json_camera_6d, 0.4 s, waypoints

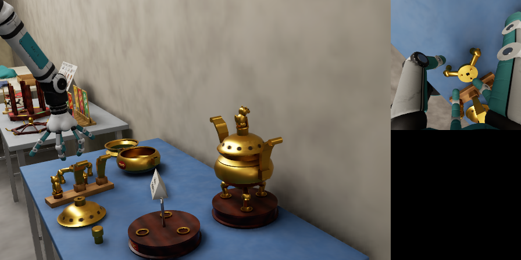R -460 78 1536, 8 94 33, 57 23 -79, 77, tips 0 -46 147, 113 -36 129, 27 38 147, -27 38 147, -113 -36 129. Base. Camera 587, -6 -96 -28
{"arm": {"position": [-0.460, 0.078, 1.536], "rotation": [0.819, -0.256, 0.513, 0.567, 0.231, -0.790], "gripper": 0.077, "thumb": [0.000, -0.046, 0.147], "index": [0.113, -0.036, 0.129], "middle": [0.027, 0.038, 0.147], "ring": [-0.027, 0.038, 0.147], "little": [-0.113, -0.036, 0.129]}, "base": [0.000, 0.000, 0.000]}

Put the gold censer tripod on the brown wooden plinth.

{"arm": {"position": [-0.424, 0.088, 1.516], "rotation": [0.814, -0.207, 0.543, 0.578, 0.204, -0.790], "gripper": 0.072, "thumb": [0.000, -0.044, 0.146], "index": [0.113, -0.036, 0.129], "middle": [0.026, 0.035, 0.146], "ring": [-0.026, 0.035, 0.147], "little": [-0.113, -0.037, 0.128]}, "base": [0.000, 0.000, 0.000]}
